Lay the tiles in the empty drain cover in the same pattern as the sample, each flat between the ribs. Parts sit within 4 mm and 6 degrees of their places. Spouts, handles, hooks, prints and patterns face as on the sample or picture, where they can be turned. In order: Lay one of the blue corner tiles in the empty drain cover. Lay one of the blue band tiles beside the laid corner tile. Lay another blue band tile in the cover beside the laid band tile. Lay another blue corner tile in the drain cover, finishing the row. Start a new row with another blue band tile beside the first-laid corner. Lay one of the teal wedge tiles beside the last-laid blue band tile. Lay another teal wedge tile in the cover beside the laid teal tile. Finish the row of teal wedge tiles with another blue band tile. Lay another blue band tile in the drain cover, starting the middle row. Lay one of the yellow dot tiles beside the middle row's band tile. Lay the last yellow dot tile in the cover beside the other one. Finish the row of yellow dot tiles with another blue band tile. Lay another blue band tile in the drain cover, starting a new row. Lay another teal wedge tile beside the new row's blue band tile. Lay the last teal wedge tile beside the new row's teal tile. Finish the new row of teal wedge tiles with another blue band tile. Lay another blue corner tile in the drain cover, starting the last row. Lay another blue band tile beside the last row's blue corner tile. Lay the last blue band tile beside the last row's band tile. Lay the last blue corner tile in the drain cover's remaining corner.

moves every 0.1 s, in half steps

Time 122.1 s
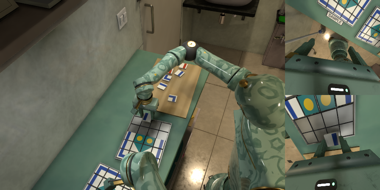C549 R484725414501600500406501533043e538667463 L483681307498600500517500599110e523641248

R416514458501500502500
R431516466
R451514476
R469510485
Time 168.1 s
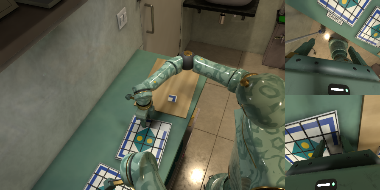C549 R482733412500600500533500594052e536681462 L483681307498600501517500599110e523641248

hold
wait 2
R502490501
R503480505
R512474524500494500500
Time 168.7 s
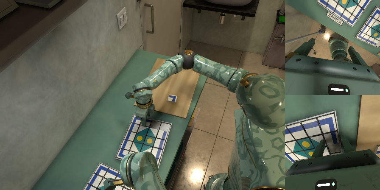C549 R483730413500600500532500595052e536680463 L483681307498600501517500599110e523641248

R522472548500490500500
R531474573500486500500
R539478592500480500500
R541482599500478500500
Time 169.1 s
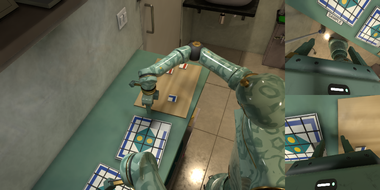C549 R489725431500600499520501598052e546676472 L483681307498600501517500599110e523641248

R543486599500480500500
R541492599500480500500
R541498599501480498500
R541498597501480498500
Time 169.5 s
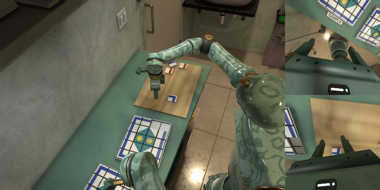C549 R498724452500600499505501600052e562674482 L483681307498600501517500599110e523641248

R543498599500478500500
R543498599502478501500
R543500599502480499500
R540498601500480500500
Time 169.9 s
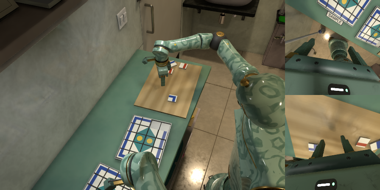C549 R506723474500600499489501599052e577675488 L483681307498600501517500599110e523641248

R541498599500480500500
R543500599502478501500
R541504597502478499500
R541510599502480499500
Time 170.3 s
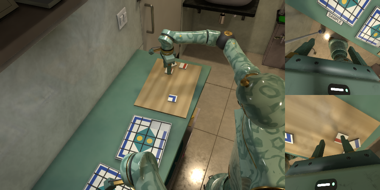C549 R515724496500600499473501596052e587676490 L483681307498600501517500599110e523641248

R539512598502480501500
R536512585500482500500
R530512571500484500500
R521512552502488501500
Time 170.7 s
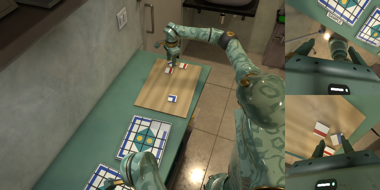C549 R522727514500600499461501592052e590677490 L483681307498600501517500599110e523641248

R514512533
R508506517502498501500
R502502507
hold
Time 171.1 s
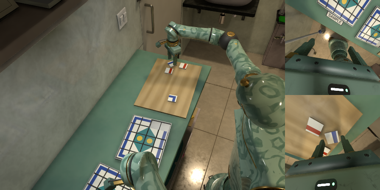C549 R523729517500600499459500591052e591678490 L483681307498600501517500599110e523641248

hold
hold
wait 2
R502506499500498500500
R502514499
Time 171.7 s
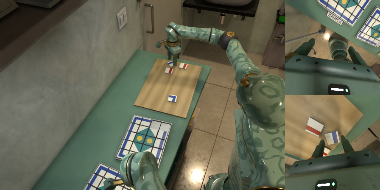C549 R523729517500600500459500591052e591678490 L483681307498600501517500599110e523641248

R502516499
R502514501501500498500
R500508500
R500504500
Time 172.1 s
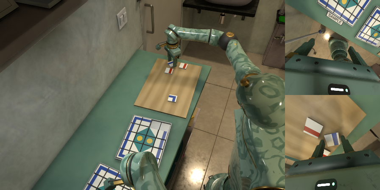C549 R523732517501600500459500591052e591678490 L483681307498600501517500599110e523641248

R501502498
hold
hold
R502498501500500500487
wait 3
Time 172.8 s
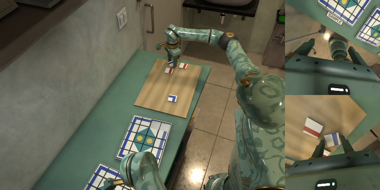C549 R523733517501600500459500591052e591678490 L483681307498600501517500599110e523641248

hold
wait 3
R500500500500500500496
hold
hold
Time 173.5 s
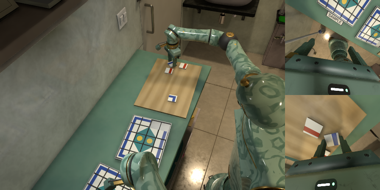C549 R523733517501600500459500591043e591678490 L483681307498600501517500599110e523641248

R501488498
R499474496
R494468478500504500500
R488468455500510500500
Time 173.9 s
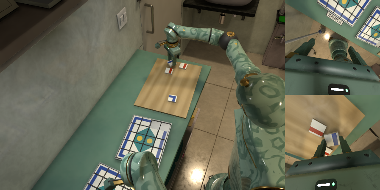C549 R522728514501600500461500592043e591678490 L483681307498600501517500599110e523641248

R481474428500514500500
R475480410499518502500
R472488399498520501500
R471492396498520499500e482492499
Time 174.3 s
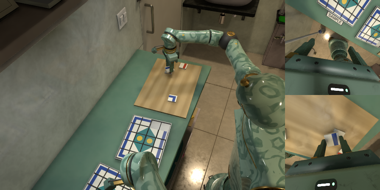C549 R517724494500600500474500596043e590677490 L483681307498600501517500599110e523641248

R470496392498522499500e469488498
R470496392500522500500
R470498394498522499500
R470498394498520501500
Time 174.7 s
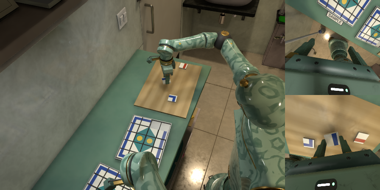C549 R511724471501600500490500599043e583675489 L483681307498600501517500599110e523641248

R470498394498520501500
R471498394500522500500
R471500394500522500500
R470500394498522499500
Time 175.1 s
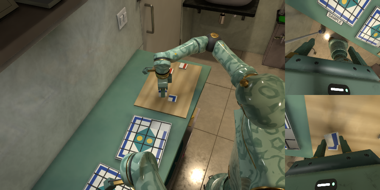C549 R505724451501600501504499600043e569675485 L483681307498600501517500599110e523641248

R470500394498522501500
R470504394499520502500
R470508394500520500500
R473512397500522500500
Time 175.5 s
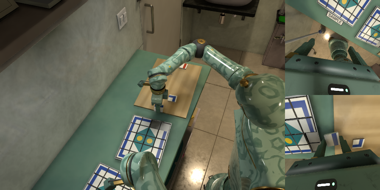C549 R498725425501600500522499598043e552676477 L483681307498600500517500599110e523641248

R475514410499520502500
R479514428498514501500
R486512446498510499500
R491510466500508500500
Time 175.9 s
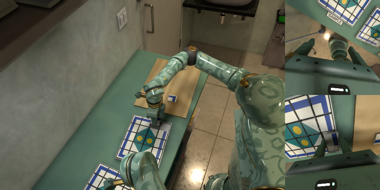C549 R494728410501600500532500595043e540678467 L483681307498600501517500599110e523641248

R495506482
R498502491
hold
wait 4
R501506502
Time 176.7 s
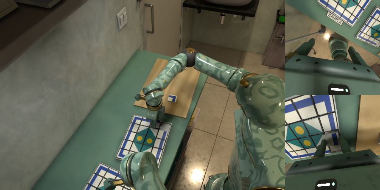C549 R494729408501600500533500595043e539679466 L483681307498600501517500599110e523641248

R501512502499502502500
R499512502
R500510500
R502508501
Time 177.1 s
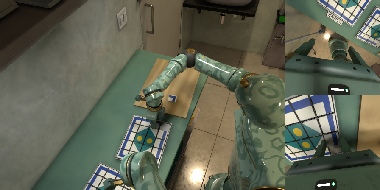C549 R493732409500600500533500594043e539681466 L483681307498600501517500599110e523641248

R502506501500500500510
R502502501500500500509
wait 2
R500498500
hold
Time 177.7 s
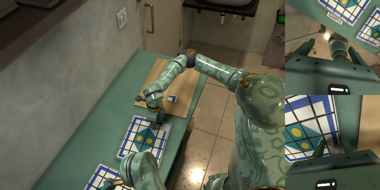C549 R494732409500600500533500594052e539681466 L483681307498600501517500599110e523641248

hold
R502490501
R505480504
R514474518
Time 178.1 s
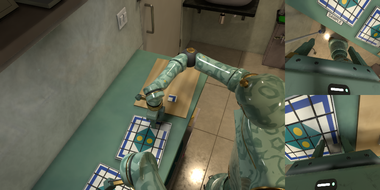C549 R494730410500600500533500594052e540680467 L483681307498600501517500599110e523641248

R525474538
R538476558500498500500
R547478571
R551482577
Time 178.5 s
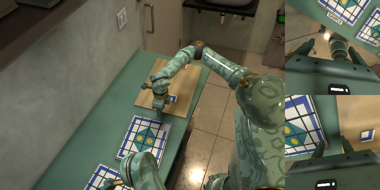C549 R502725423499600500533501595052e550677475 L483681307498600501517500599110e523641248

R553490579
R551500579501498498500
R549508576
R543514568
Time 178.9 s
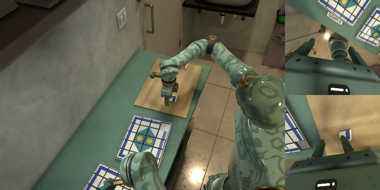C549 R513726440500600499532501595052e568677485 L483681307499600501517500599110e523641248

R536516556
R527514539
R518510526
R511506513
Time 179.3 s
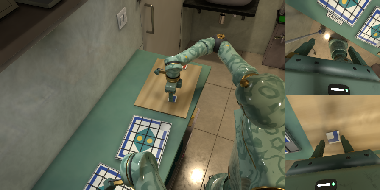C549 R518728448500600500532500595052e578679488 L483681307498600501517500599110e523641248

R505502505500498500500
R501500502
hold
hold
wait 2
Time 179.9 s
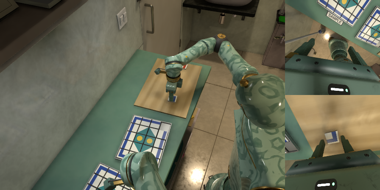C549 R518729449500600500531500595052e579679488 L483681307498600501517500599110e523641248

R501508498
R501516498500502500500
R502518501
R502514501
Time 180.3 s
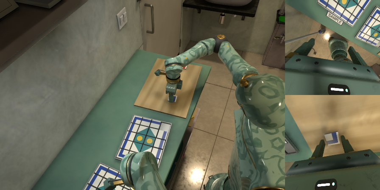C549 R518732449500600500532500595052e579680488 L483681307498600501517500599110e523641248

R500510500
hold
hold
R502500499500500500487
